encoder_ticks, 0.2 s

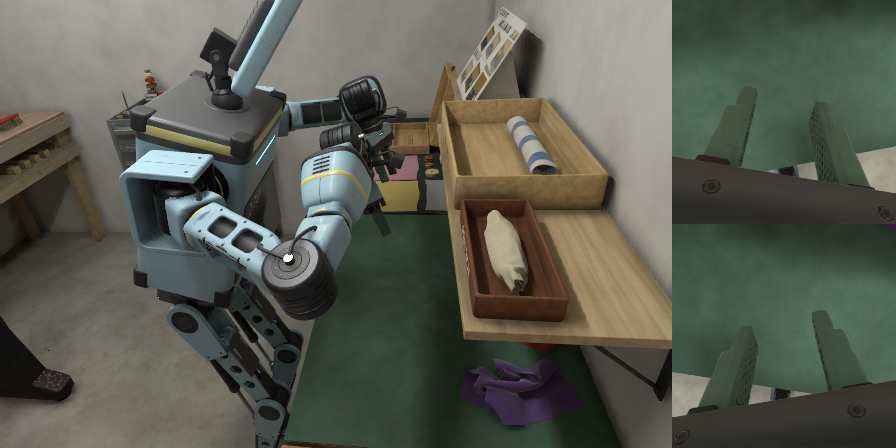R joints 101 41 -66 129 80 -100 65, 414 -135 320, 32 12 -94, 32 -95 -1, 41. L joints 99 35 -63 126 77 -103 62, 420 107 324, 33 -14 -94, -38 -92 0, 40. Torso joints 473. Base. Camera 463 -976 833, -15 84 -52, 99 13 -8
3195,2513,1298,3514,2953,909,2790,41,3171,2444,1327,3480,2927,878,2754,40,473,0,0,2048

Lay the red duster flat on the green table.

3212,2497,1350,3537,2955,861,2809,41,3193,2428,1372,3503,2929,832,2772,40,449,0,0,2048
